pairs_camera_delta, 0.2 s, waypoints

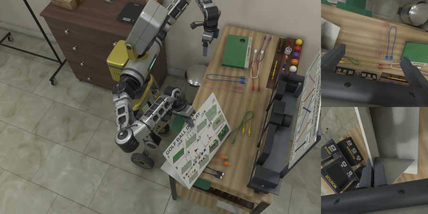R 149 85 1327, 46 70 54, -64 -16 75, 3. L 253 -323 1434, 7 53 84, 37 -80 47, 110. Base. Camera 2292, -7 -53 -84

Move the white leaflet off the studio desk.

R: position x=-56 y=+88 z=-51 rotation rx=+0.3 ry=+7.8 rz=+11.8 grip=-3 | L: position x=+0 y=+1 z=+0 rotation rx=+0.0 ry=+0.0 rz=+0.0 | base forward=+0 left=+0 turn_left=+0.0
